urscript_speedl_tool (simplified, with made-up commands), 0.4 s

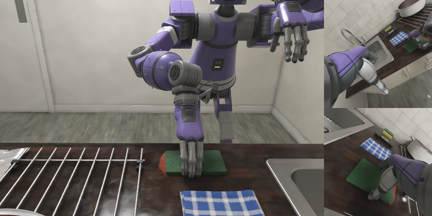R 83 397 539, 2 100 -2, 1 -2 -100, 90, tips 15 -5 124, 21 99 125, 4 101 126, -12 99 122. L 342 161 725, 0 100 0, -1 0 100, 96, tips 15 12 123, 21 -106 124, 4 -106 125, -13 -107 122. Camera 411, 0 42 91, 100 -1 0

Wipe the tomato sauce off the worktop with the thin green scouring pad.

right: speedl(in_tool([-0.074, 0.000, -0.011, 0.00, 0.00, 0.00]), a=5)
right: rq_move(23)
right: set_thumb([0.000, 0.000, 0.000])
right: set_index([0.000, -0.002, 0.002])
right: set_middle([0.000, 0.000, 0.000])
right: set_ring([-0.003, -0.001, 0.000])
left: speedl(in_tool([0.000, 0.000, 0.000, 0.00, 0.00, 0.00]), a=5)
left: rq_move(0)
left: set_thumb([0.000, 0.000, 0.000])
left: set_index([0.000, 0.000, 0.000])
left: set_middle([0.000, 0.000, 0.000])
left: set_ring([0.000, 0.000, 0.000])
